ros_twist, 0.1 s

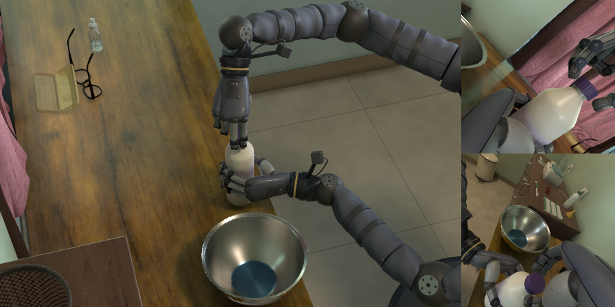R 624 -270 215, 0 1 -100, 34 94 1, 37, tips 15 20 125, 24 73 126, 6 72 125, -10 40 66, -22 39 59. L 631 -288 113, 45 -89 0, -89 -45 0, 40, tips 16 -19 124, 21 -75 125, 4 -73 125, -13 -76 121, -28 -90 109. Camera 942 828 1419, -18 -65 -74, -96 27 -1

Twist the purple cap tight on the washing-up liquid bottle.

right_twist: {linear: {x: 0.000, y: -0.003, z: 0.004}, angular: {x: 0.00, y: 0.00, z: 0.00}}
right_gripper: {position: 0.018}
right_thumb: {thumb_x: 0.000, thumb_y: 0.000, thumb_z: 0.000}
right_index: {index_x: 0.000, index_y: 0.011, index_z: 0.000}
right_middle: {middle_x: 0.000, middle_y: 0.000, middle_z: 0.000}
right_ring: {ring_x: 0.000, ring_y: 0.000, ring_z: 0.000}
right_little: {little_x: 0.000, little_y: 0.000, little_z: 0.000}
left_twist: {linear: {x: 0.000, y: 0.000, z: 0.000}, angular: {x: 0.00, y: 0.00, z: 0.00}}
left_gripper: {position: 0.025}
left_thumb: {thumb_x: 0.000, thumb_y: 0.000, thumb_z: 0.000}
left_index: {index_x: 0.000, index_y: 0.000, index_z: 0.000}
left_middle: {middle_x: 0.000, middle_y: 0.000, middle_z: 0.000}
left_ring: {ring_x: 0.000, ring_y: 0.000, ring_z: 0.000}
left_little: {little_x: 0.000, little_y: 0.000, little_z: 0.000}
